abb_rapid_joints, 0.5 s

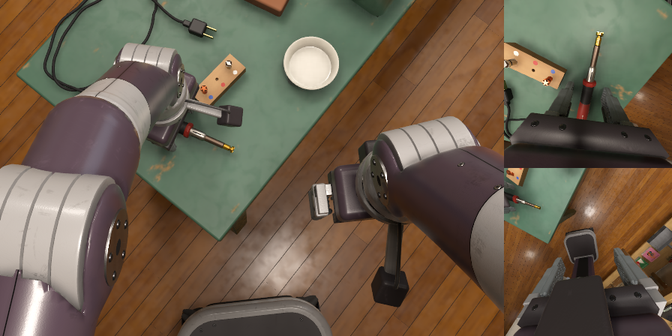R joints -8 11 38 103 0 27 8, 388 -144 204, 0 0 -100, 0 -100 0, 94. L joints -14 72 14 60 -1 34 74, 543 74 18, 1 0 -100, -87 50 0, 52. Torso joints 878. Camera 339 -13 824, 16 -2 -99, -11 -99 0
T_ROB_R: MoveAbsJ [-7.8,11.4,38.1,103.4,0.0,27.1,7.9], vmax, fine, tool0;
T_ROB_R: g_MoveTo 94.0;
T_ROB_L: MoveAbsJ [-13.5,72.1,13.6,60.2,-0.5,33.8,73.9], vmax, fine, tool0;
T_ROB_L: g_MoveTo 52.1;
Set_torso [878.0];

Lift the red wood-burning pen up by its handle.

T_ROB_L: MoveAbsJ [-13.3,72.8,13.6,59.6,-0.1,33.4,73.4], vmax, fine, tool0;
